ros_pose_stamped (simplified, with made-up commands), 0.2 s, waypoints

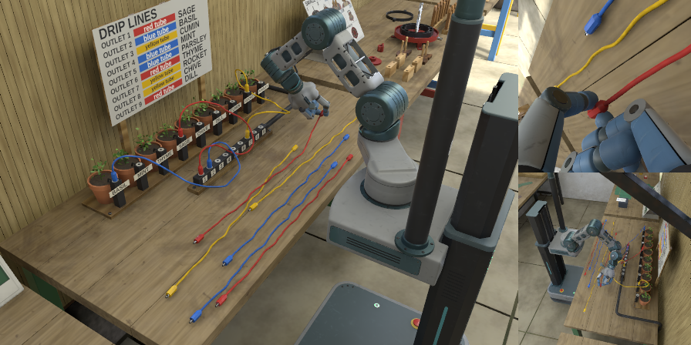R 458 -364 69, -30 -56 -78, 93 1 -37, 4, tips 0 -24 160, -17 0 123, 0 -1 146, 23 0 94. Base. Camera -217 1057 916, 45 -68 -58, -84 -54 -1
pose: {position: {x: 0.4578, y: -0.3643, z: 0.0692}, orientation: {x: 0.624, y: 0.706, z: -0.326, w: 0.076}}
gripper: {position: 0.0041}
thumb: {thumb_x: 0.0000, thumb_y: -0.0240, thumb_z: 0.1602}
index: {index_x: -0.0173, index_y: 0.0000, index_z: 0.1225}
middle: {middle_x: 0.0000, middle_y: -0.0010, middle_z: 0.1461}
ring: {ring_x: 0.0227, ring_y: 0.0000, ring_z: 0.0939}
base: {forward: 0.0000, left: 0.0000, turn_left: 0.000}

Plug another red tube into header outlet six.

pose: {position: {x: 0.4444, y: -0.3253, z: 0.1092}, orientation: {x: 0.750, y: 0.631, z: -0.188, w: 0.065}}
gripper: {position: 0.0000}
thumb: {thumb_x: 0.0000, thumb_y: -0.0040, thumb_z: 0.1507}
index: {index_x: -0.0238, index_y: 0.0000, index_z: 0.1136}
middle: {middle_x: 0.0000, middle_y: -0.0116, middle_z: 0.1391}
ring: {ring_x: 0.0236, ring_y: 0.0000, ring_z: 0.0984}
base: {forward: -0.0009, left: 0.0000, turn_left: 0.001}
